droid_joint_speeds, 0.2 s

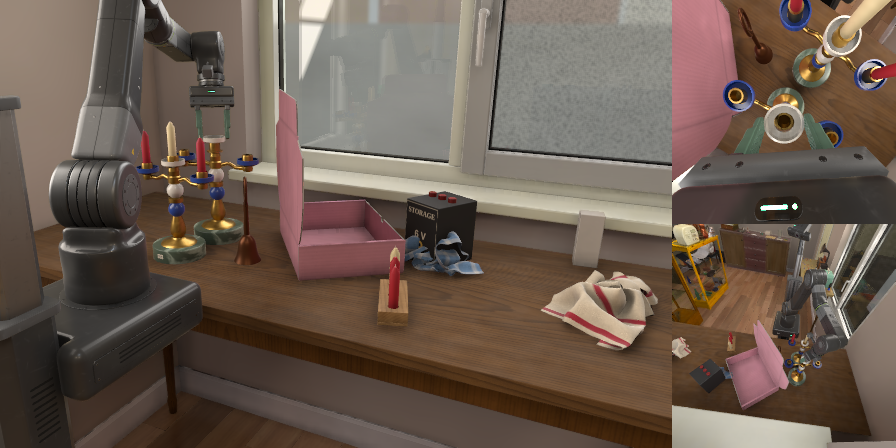R joints -23 39 64 -4 91 -14, 571 127 1138, -20 -16 -97, -60 80 0, 56. Torso joints 535. Base. Camera -624 -757 1373, 87 39 -31, 41 -91 2

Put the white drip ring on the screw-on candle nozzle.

[0.00, 0.02, 0.03, 0.00, -0.05, 0.01, 0.58, 0.000, 0.000, 0.000, 0.00]
